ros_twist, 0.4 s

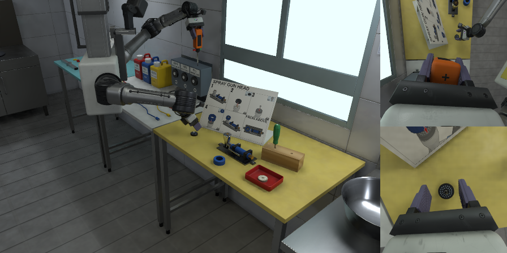R 482 -59 59, 49 20 -85, 37 -93 0, 60. L 542 195 513, 20 -54 -82, -94 -34 0, 42. Base. Camera 227 -1651 884, 12 88 -46, 99 -15 -1

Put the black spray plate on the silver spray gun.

right_twist: {linear: {x: 0.000, y: 0.000, z: -0.009}, angular: {x: 0.00, y: 0.00, z: 0.00}}
right_gripper: {position: 0.060}
left_twist: {linear: {x: 0.000, y: 0.000, z: 0.000}, angular: {x: 0.00, y: 0.00, z: 0.00}}
left_gripper: {position: 0.026}
cmd_vel: {linear: {x: 0.000, y: 0.000}, angular: {z: 0.000}}
